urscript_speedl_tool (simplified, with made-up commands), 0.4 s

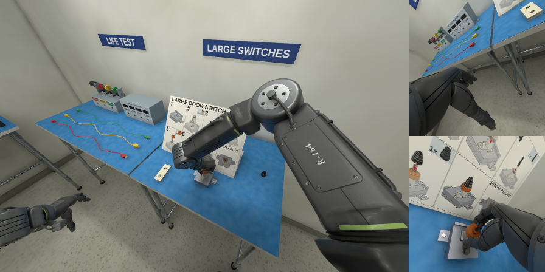R 0 507 357, -1 100 0, 80 0 60, 24, tips 12 21 104, 20 58 105, 5 57 105, -9 36 47, -18 35 43. L -451 529 191, 0 100 0, 17 0 -99, 81, tips 13 10 103, 18 -89 104, 3 -90 105, -11 -90 102, -24 -88 86. Base. Head -10 40. Camera 565, 0 65 76, 100 1 0

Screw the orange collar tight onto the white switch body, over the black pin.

right: speedl(in_tool([0.000, -0.001, 0.002, 0.02, 0.00, -1.05]), a=5)
right: rq_move(168)
right: set_thumb([-0.007, -0.043, 0.011])
right: set_index([0.004, 0.028, 0.006])
right: set_middle([0.000, 0.021, 0.005])
right: set_ring([0.000, -0.003, 0.001])
right: set_little([0.000, 0.000, 0.000])
left: speedl(in_tool([0.000, 0.000, 0.000, 0.00, 0.00, 0.00]), a=5)
left: rq_move(0)
left: set_thumb([0.000, 0.000, 0.000])
left: set_index([0.000, 0.000, 0.000])
left: set_middle([0.000, 0.000, 0.000])
left: set_ring([0.000, 0.000, 0.000])
left: set_little([0.000, 0.000, 0.000])
set_base([0.000, 0.000, 0.000])
set_head([0.00, 0.00])
